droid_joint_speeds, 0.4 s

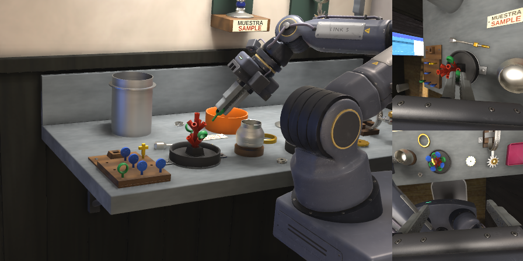R joints -35 0 3 95 -16 98 37, 307 -134 327, 0 0 -100, 0 -100 0, 110. L joints -83 88 -96 113 40 54 -28, 427 178 120, 25 59 -76, -6 -78 -62, 8. Torso joints 502. Base. Camera -792 911 499, 84 -46 -29, -46 -88 6

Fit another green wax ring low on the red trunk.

[0.00, 0.00, 0.00, 0.00, 0.00, 0.00, 0.00, 0.00, 0.12, 0.17, 0.10, 0.03, 0.11, -0.07, 0.10, 1.00, 0.000, 0.000, 0.000, 0.000]
